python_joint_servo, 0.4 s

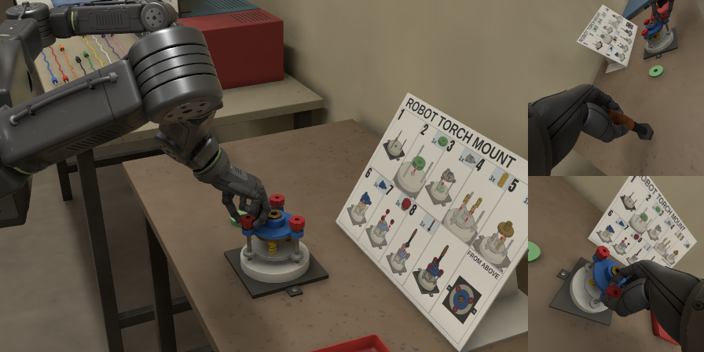R joints 119 21 -131 124 57 -64 119, 469 -67 117, 1 -1 -100, 99 -10 1, 15, tips 20 29 103, 23 58 106, 1 56 106, -8 36 47, -18 35 43. L joints 102 87 -99 110 104 -58 -21, 464 360 189, 0 0 -100, -76 65 0, 14, tips 13 -24 105, 18 -53 106, 4 -50 106, -10 -45 102, -23 -46 92. Torso joints 705. Base. Camera 260 -1041 715, 22 86 -46, 97 -25 -2
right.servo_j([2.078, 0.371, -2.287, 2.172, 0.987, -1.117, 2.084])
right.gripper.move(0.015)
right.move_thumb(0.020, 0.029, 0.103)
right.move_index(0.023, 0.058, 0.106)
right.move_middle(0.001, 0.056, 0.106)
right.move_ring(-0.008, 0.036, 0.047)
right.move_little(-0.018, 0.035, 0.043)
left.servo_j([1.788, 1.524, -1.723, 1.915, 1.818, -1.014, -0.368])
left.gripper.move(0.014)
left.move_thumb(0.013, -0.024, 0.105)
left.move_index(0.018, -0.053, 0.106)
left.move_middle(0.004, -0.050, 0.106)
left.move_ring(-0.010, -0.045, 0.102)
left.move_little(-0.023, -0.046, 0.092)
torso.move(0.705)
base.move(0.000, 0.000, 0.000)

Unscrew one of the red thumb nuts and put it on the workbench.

right.servo_j([2.011, 0.566, -2.235, 2.218, 0.855, -0.959, 1.690])
right.gripper.move(0.001)
right.move_thumb(0.010, 0.049, 0.094)
right.move_index(0.017, 0.035, 0.098)
right.move_middle(0.004, 0.036, 0.096)
left.servo_j([1.792, 1.529, -1.720, 1.923, 1.816, -1.018, -0.363])
left.gripper.move(0.000)
left.move_thumb(0.015, -0.039, 0.100)
left.move_index(0.017, -0.039, 0.101)
left.move_middle(0.004, -0.048, 0.104)
base.move(0.000, 0.000, 0.001)
